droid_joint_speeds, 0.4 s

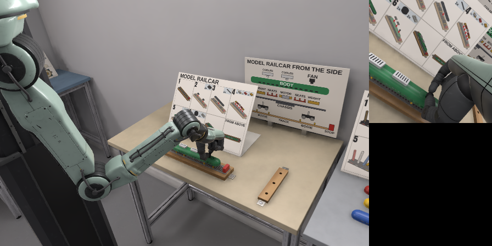R joints -60 5 112 20 -83 -30, 253 471 65, 0 4 -100, -5 100 4, 2, tips 22 40 128, 25 68 130, 8 54 76, -14 52 67. Torso joints 706. Base. Camera 807 -178 723, -62 60 -51, 74 67 -12

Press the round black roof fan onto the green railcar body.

[0.00, -0.01, -0.02, 0.00, 0.03, -0.01, 1.00, 0.000, 0.000, 0.000, 0.000, 0.000, 0.000, 0.000, 0.000, 0.000, 0.000, 0.000, 0.000, 0.000, 0.000, 0.000, 0.000]
